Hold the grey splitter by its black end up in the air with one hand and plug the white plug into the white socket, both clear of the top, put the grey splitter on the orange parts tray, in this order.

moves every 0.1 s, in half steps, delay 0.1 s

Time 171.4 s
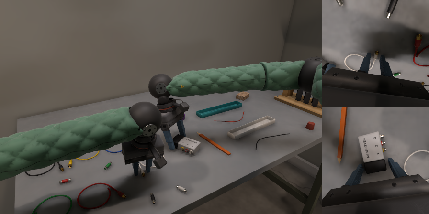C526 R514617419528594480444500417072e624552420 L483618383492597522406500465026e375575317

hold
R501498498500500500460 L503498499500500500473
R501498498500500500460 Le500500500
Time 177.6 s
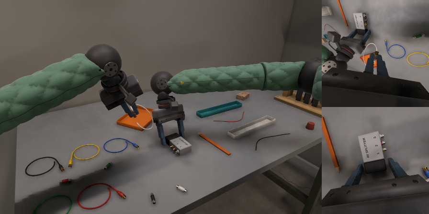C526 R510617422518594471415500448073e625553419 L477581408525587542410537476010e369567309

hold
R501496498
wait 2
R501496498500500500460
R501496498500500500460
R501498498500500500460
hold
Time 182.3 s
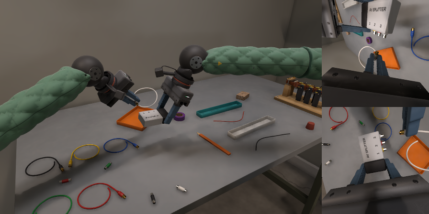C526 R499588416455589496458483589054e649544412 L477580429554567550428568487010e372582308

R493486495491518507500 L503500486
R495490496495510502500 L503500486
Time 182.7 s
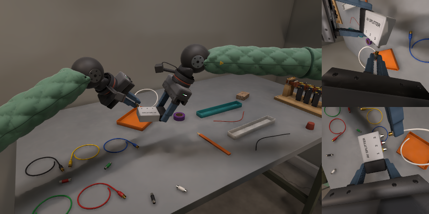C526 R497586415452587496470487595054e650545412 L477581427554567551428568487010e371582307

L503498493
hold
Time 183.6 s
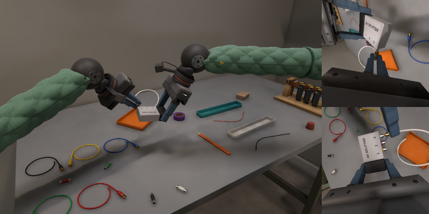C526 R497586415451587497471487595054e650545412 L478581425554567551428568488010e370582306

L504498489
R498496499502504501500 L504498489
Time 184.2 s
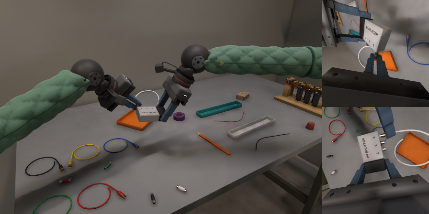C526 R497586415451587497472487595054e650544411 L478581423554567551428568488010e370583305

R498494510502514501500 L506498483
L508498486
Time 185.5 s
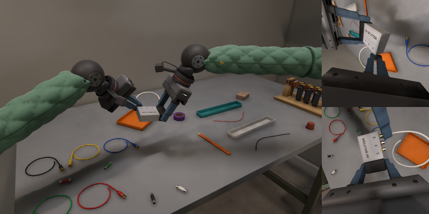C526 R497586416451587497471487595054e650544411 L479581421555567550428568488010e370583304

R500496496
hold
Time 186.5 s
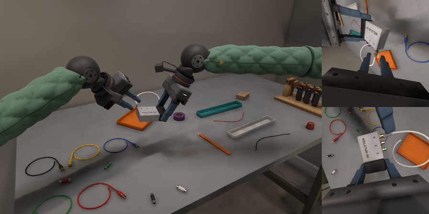C526 R497586415451587496470487595054e650543411 L475577421554567551428568488027e368580302

R486506537500512494500 L473466492
R479512561499522491500 L484480496
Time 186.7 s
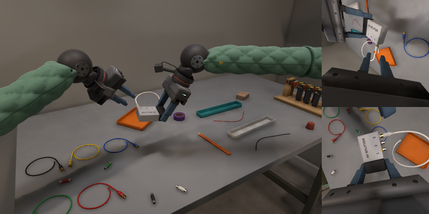C526 R497587417452587497472488595054e649544412 L471573419554567551428568488027e366578300

R473516577497530490500 L494492498
R469516582497534490500e439494520 L501496498
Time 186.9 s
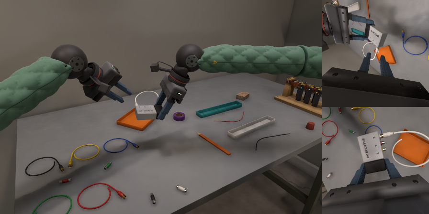C526 R495588423455589500479489597054e645543413 L469570419554567551428568488027e366577299

R468516580499534491500
R470518574498534493500 L501496496
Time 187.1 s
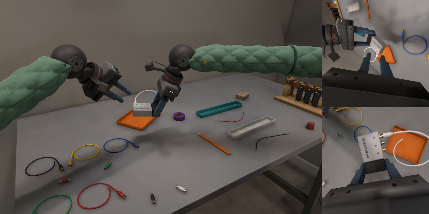C526 R491591433458591504491492599054e639542415 L469570419554567551428568488027e366577299

R471522570496536494500
R471530566495536496500
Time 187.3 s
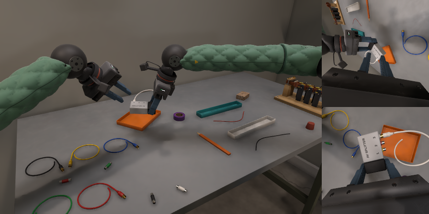C526 R488593441462592508503493600054e634542417 L469570419554567551428568488027e366577299

R470536562494536498500
R471546553494534498500e442518512
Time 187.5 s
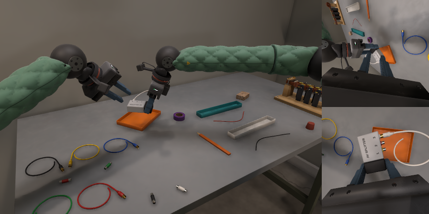C526 R484597448465593511517495598054e628543418 L469570419554567551428568488027e365577299

R474550541494530500500
R481544527496520500500
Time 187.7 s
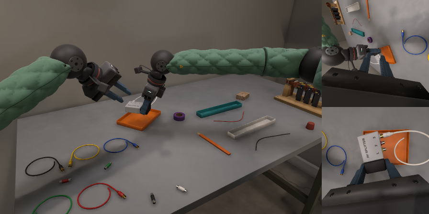C526 R481602455468594512529497596054e622544420 L469570419554567551428568488027e365577299

R490532515497514501500
R496514505
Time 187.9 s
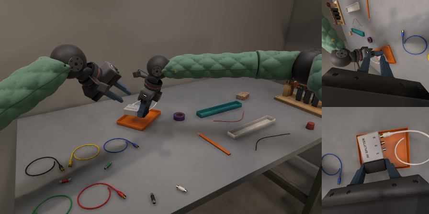C526 R479607458469594513537499593054e619546420 L469570419554567551428568488027e365577299

hold
hold
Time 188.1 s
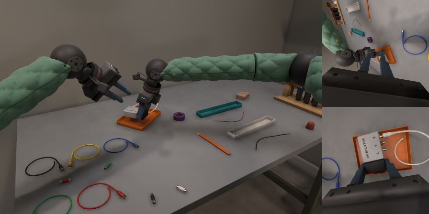C526 R478610459469594513540500592054e618547421 L469570419554567551428568488027e365577299

R503496499
hold
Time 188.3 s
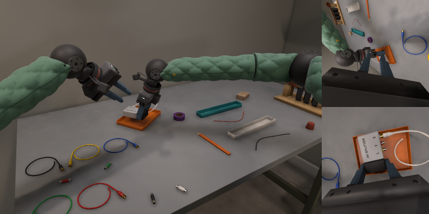C526 R478610459469594514540500592054e618547421 L469570419554567551428568488027e365577299

hold
hold
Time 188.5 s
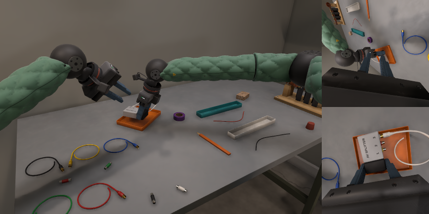C526 R478610459469594514540500592054e618547421 L469570419554567551428568488027e365577299

R504498500 L504496500
hold
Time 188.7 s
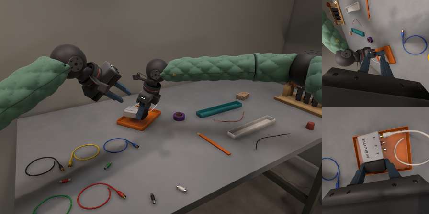C526 R478610459469594514540500592054e618547421 L469570419554567551428568488027e365577299

hold
hold
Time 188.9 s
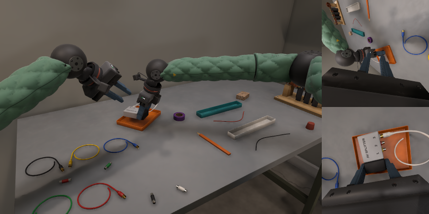C526 R478610459469594514540500592054e618547421 L469570419554567551428568488027e366577299

hold
R501508496
R501518496
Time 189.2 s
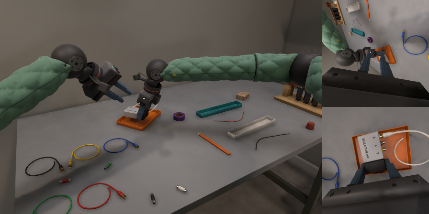C526 R478610459469594514540500592054e618547421 L469570419554567551428568488027e366577299

R501524496
R501520496
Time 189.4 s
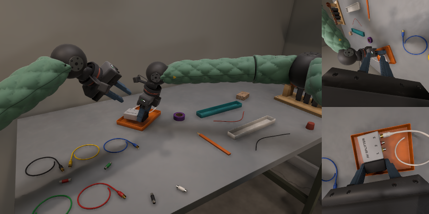C526 R478613459469594514540500592054e618548421 L469570419554567551428568488027e366577299

R501514496
R501506498 L503496497
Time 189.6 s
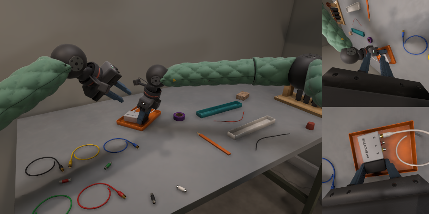C526 R478616459469594514540500592054e618550421 L469570419554567551428568488027e366577299

hold
R503498499
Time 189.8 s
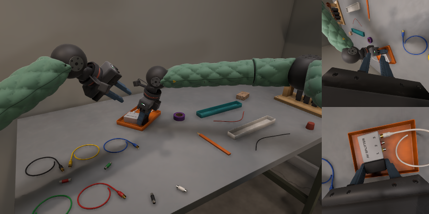C526 R478616459469594514540500592054e618550421 L469570419554567551428568488027e366577299

hold
hold
R503496499500500500512
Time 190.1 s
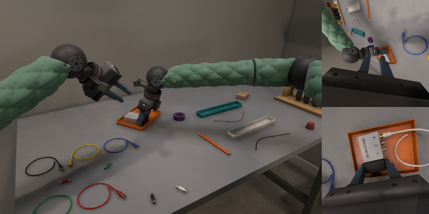C526 R478616459469594514540500592054e618551421 L469570419554567551428568488027e366577299

hold
hold
hold
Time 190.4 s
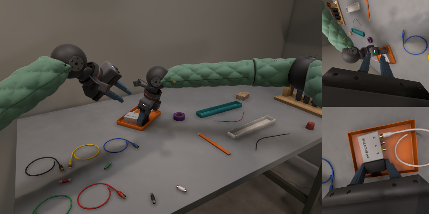C526 R478616459469594513540500592062e618551421 L469570419554567551428568488027e366577299

R501498498
hold
hold
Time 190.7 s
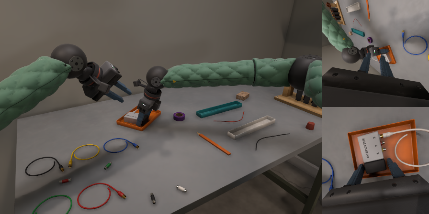C526 R478616459469594514540500592066e618551421 L469570419554567551428568488027e366577299

hold
R503488497
R505476498
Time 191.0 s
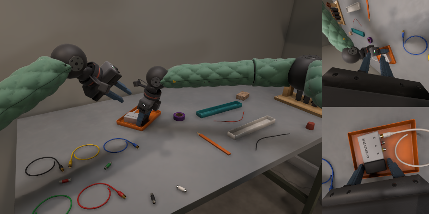C526 R478616459469594514540500592066e618551421 L469570419554567551428568488027e366577299

R508460497
R511444493
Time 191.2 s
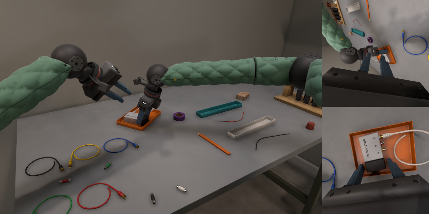C526 R478613459469594514540500592066e618550421 L469570419554567551428568488027e366577299

R516430491
R518420492e510470497
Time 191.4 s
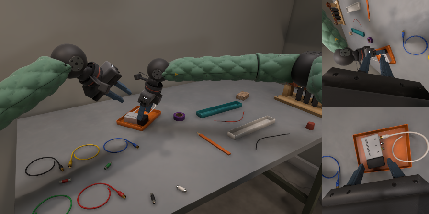C526 R480607458469594514540500592066e619547420 L469570419554567551428568488027e366577299

R520418493e508464497
R518424492
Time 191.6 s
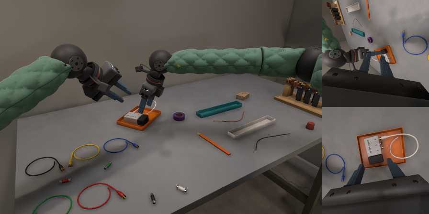C526 R481598457469594514540500592066e622543420 L469570419554567551428568488027e366577299

R514440492500500500500
R508460495
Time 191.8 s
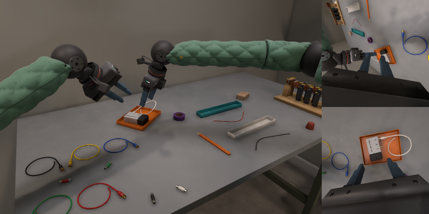C526 R483591456469594514540500592066e624539419 L469570419554567551428568488027e366577299

R505480498
R503492499
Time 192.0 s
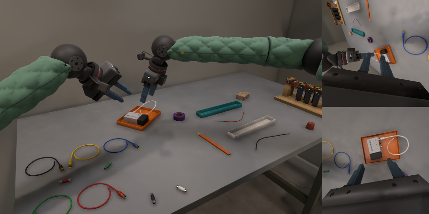C526 R484588456469594514540500592066e624537419 L469570419554567551428568488027e366577299

hold
hold
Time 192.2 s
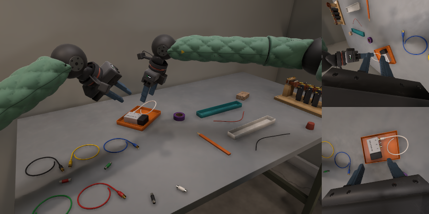C526 R484588456469594514540500592066e624537419 L469570419554567551428568488027e366577299

hold
hold
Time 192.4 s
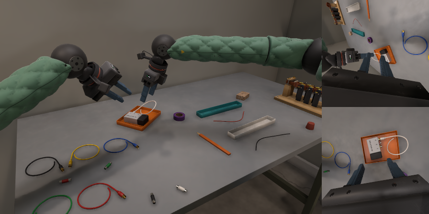C526 R484588456469594514540500592066e624537419 L469570419554567551428568488027e366577299

hold
hold
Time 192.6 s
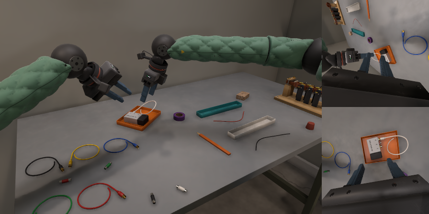C526 R484588456469594514540500592066e624537419 L469570419554567551428568488027e366577299

hold
hold
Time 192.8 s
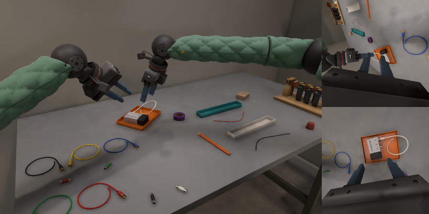C526 R484588456469594514540500592066e624537419 L469570419554567551428568488027e366577299

done
